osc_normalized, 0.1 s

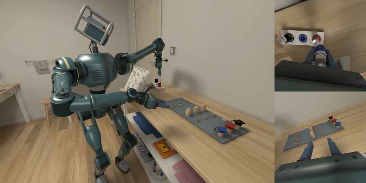R 511 144 165, 46 80 -39, 86 -51 -2, 49. L 45 696 186, 3 6 -100, 66 -75 -2, 34. Base. Camera 881 -393 484, -70 62 -34, 68 73 -5

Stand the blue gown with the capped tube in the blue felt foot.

[0.000, 0.000, 0.000, 0.000, 0.000, 0.000, 0.12, -0.121, 0.099, -0.064, 0.018, -0.027, 0.147, 0.49, 0.000, 0.000, 0.000]
